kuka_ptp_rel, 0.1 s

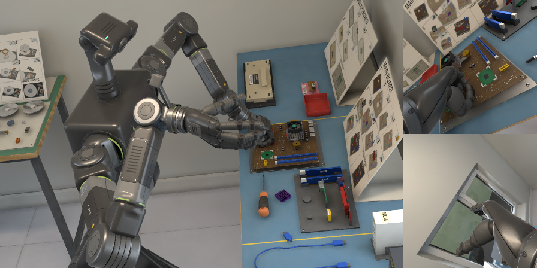R joints 93 62 -43 129 -140 89 -32, 453 -268 652, 87 49 1, 49 -87 -5, 96, tips 15 -12 123, 21 106 124, 4 106 125, -13 107 122, -28 104 102. L joints 48 89 -98 121 4 -40 97, 301 410 14, 0 -1 -100, -98 -22 0, 0, tips 17 -40 105, 20 -50 106, 7 -44 64, -10 -41 57, -21 -41 52. Torso joints 354. Base. Camera 751 -1354 1435, -29 76 -59, 96 24 -16

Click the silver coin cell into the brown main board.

L: PTP_REL {A1 -0.06, A2 -0.15, A3 -0.01, A4 -0.05, A5 0.32, A6 -0.14, A7 -0.26}
L: SET_ring({ring_x 0.2, ring_y -0.9, ring_z -0.3})
